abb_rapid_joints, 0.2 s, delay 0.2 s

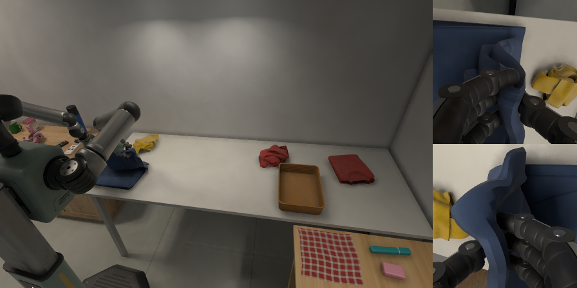R joints 107 10 -118 100 -60 -13 -6, 592 -14 186, 42 2 -91, -90 -6 -42, 6, tips 0 -19 144, 23 0 145, 0 5 147, -23 1 145. L joints 112 33 -126 113 -57 -17 -10, 584 178 191, 43 2 -90, 90 7 43, 5, tips 0 14 145, 23 4 144, 0 -9 147, -23 0 147. Torso joints 774. Base. Camera -430 -952 1108, 77 26 -58, 27 -96 -7
T_ROB_R: MoveAbsJ [106.8,10.2,-118.4,99.7,-60.2,-13.0,-5.8], vmax, fine, tool0;
T_ROB_R: g_MoveTo 5.8;
T_ROB_R: Set_thumb [0.0,-18.8,144.3];
T_ROB_R: Set_index [23.0,-0.2,144.6];
T_ROB_R: Set_middle [0.0,4.7,146.8];
T_ROB_R: Set_ring [-23.0,1.2,145.4];
T_ROB_L: MoveAbsJ [112.2,33.1,-125.9,113.4,-56.8,-17.4,-9.7], vmax, fine, tool0;
T_ROB_L: g_MoveTo 5.2;
T_ROB_L: Set_thumb [0.0,13.9,144.8];
T_ROB_L: Set_index [23.0,3.5,143.8];
T_ROB_L: Set_middle [0.0,-9.0,147.2];
T_ROB_L: Set_ring [-23.0,-0.2,146.6];
Set_torso [773.8];
Set_base [0.0,0.0,0.0];

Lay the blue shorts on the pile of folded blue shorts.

T_ROB_R: MoveAbsJ [104.5,10.0,-120.6,107.3,-60.4,-23.7,1.6], vmax, fine, tool0;
T_ROB_R: g_MoveTo 0.0;
T_ROB_R: Set_thumb [0.0,1.7,135.0];
T_ROB_R: Set_index [23.0,-7.4,141.2];
T_ROB_R: Set_middle [0.0,-8.9,140.8];
T_ROB_R: Set_ring [-23.0,-7.1,140.6];
T_ROB_L: MoveAbsJ [107.1,34.6,-125.1,120.2,-58.7,-29.8,-4.6], vmax, fine, tool0;
T_ROB_L: g_MoveTo 0.0;
T_ROB_L: Set_thumb [0.0,-8.2,133.5];
T_ROB_L: Set_index [23.0,9.4,141.1];
T_ROB_L: Set_middle [0.0,5.1,141.3];
T_ROB_L: Set_ring [-23.0,12.0,140.3];
Set_base [0.1,-0.2,0.0];
